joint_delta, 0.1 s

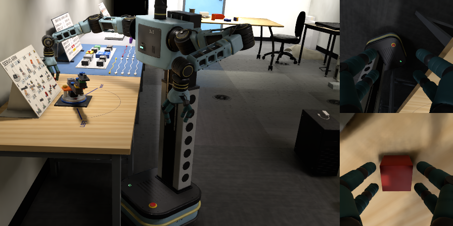R joints 83 81 -106 66 -81 69 -121, 404 -610 46, 0 0 -100, 24 -97 0, 56, tips 18 -36 131, 19 36 131, -19 36 131, -19 -37 131. L joints 52 114 -69 122 -74 73 -14, 283 439 135, -6 -16 -98, 94 -35 0, 54, tips 19 35 131, 19 -35 131, -19 -35 131, -19 35 131. Torso joints 701. Base. Camera 1132 1425 674, -59 -72 -37, -78 62 6

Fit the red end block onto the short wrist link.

R486494496492508483496501t500499500i500500500m500500500r500500500 Lt500499500i500500500m500500500r500500500 B500500500
